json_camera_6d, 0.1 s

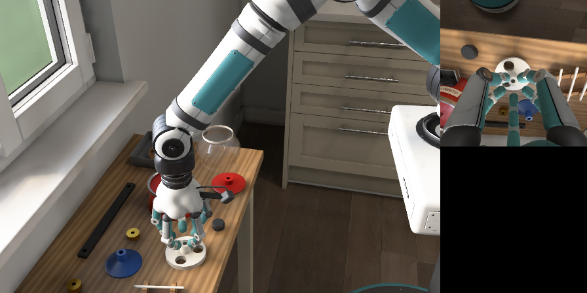R -77 188 1033, 4 82 57, -90 28 -34, 33, tips 0 -25 146, 23 -7 146, 15 20 146, -14 20 146, -23 -7 146. Base. Camera 801, -4 -82 -57
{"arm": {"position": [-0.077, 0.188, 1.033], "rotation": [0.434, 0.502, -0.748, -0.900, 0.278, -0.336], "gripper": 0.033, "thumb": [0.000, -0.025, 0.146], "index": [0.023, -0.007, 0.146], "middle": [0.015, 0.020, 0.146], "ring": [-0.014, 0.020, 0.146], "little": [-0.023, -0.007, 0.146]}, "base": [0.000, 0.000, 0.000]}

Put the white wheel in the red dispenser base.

{"arm": {"position": [-0.077, 0.202, 1.043], "rotation": [0.434, 0.502, -0.748, -0.900, 0.276, -0.337], "gripper": 0.029, "thumb": [0.000, -0.022, 0.147], "index": [0.021, -0.007, 0.147], "middle": [0.013, 0.018, 0.147], "ring": [-0.013, 0.018, 0.147], "little": [-0.020, -0.006, 0.146]}, "base": [0.000, 0.000, 0.000]}
